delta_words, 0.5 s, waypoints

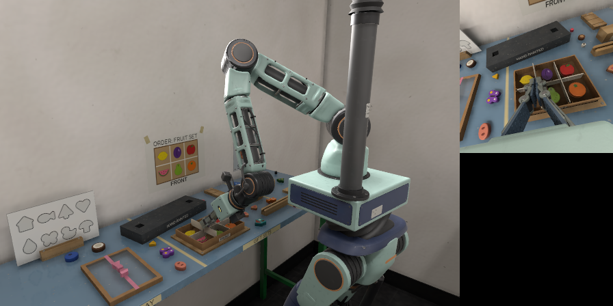R -82 474 935, -54 65 53, 70 -1 72, 1. Base. Camera 1333, 0 25 97, 100 1 0

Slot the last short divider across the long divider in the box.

R down 13 tipleft 1 close 1 B500500500
